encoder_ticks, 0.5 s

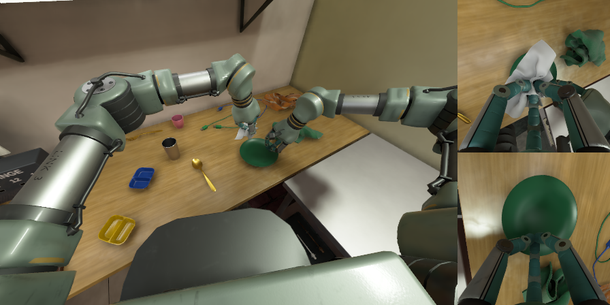R joints 104 55 -117 106 -99 63 -146, 508 -253 856, 16 30 -94, 99 -9 14, 0, tips 0 -6 147, 7 4 148, -6 5 147. L joints 96 -2 -90 77 -118 85 1, 542 -163 944, 21 -30 -93, 54 -76 37, 3, tips 0 10 147, 9 -4 146, -8 -5 145. Torso joints 294. Base. Head -9 49. Camera 104 -15 1326, 65 -10 -75, -15 -99 0
3232,2676,716,3259,927,2763,383,0,0,-6,147,7,4,148,-6,5,147,3142,2029,1024,2923,707,3013,2058,3,0,10,147,9,-4,146,-8,-5,145,294,0,0,2048,1951,2601

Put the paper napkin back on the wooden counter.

3277,2460,655,3148,920,2931,522,0,0,-2,145,0,0,144,-1,0,144,3168,2241,1004,3130,739,3063,2027,0,0,5,144,5,-3,144,-6,-3,144,294,0,0,2048,1950,2601
